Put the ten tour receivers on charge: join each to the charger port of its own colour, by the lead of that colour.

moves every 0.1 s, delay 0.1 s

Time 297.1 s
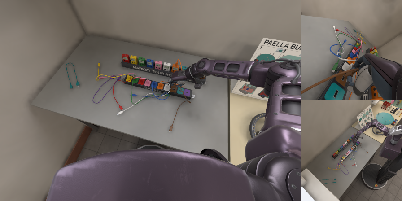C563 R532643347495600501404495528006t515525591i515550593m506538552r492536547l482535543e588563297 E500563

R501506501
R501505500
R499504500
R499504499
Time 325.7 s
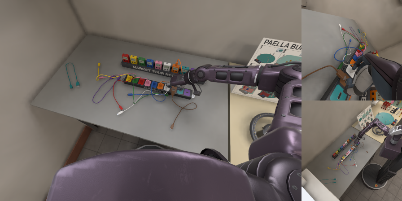C563 R531642342502599514403499524016t514519590i514559591m505536562r492534555l482533550e592562294 E500563

R498510492509501498500
R496512489511501498500e504507494
R496512491508501499500e505514491
R498512496
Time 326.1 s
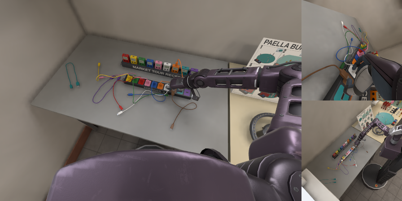C563 R531645340504597523403498524016t514519590i514559591m505536562r492534555l482533550e593561293 E500563

R499511499502500500500
R499511500
R500508500
R499505499
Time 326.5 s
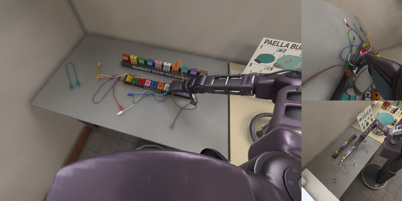C563 R530650339504596527403498525016t514519590i514559591m505536562r492534555l482533550e592567292 E500563

hold
hold
hold
Rt501505500i500496500
hold
